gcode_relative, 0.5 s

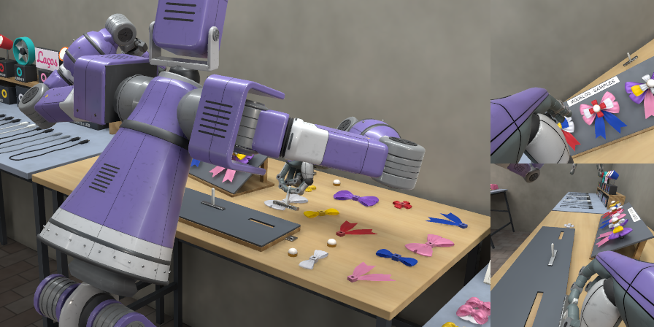R 370 -106 78, -49 10 -87, 21 98 0, 0, tips 18 37 106, 21 53 108, 7 45 63, -10 43 56. L 388 381 249, 0 0 -100, -100 0 0, 96, tips 15 12 123, 21 -106 124, 4 -106 125, -13 -107 122. Base. Camera -953 -992 690, 75 58 -32, 62 -79 3

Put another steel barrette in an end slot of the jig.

T1 G91 G1 X-28.7 Y22.2 Z-14.0 A0.7 B2.4 C9.9 S0.4
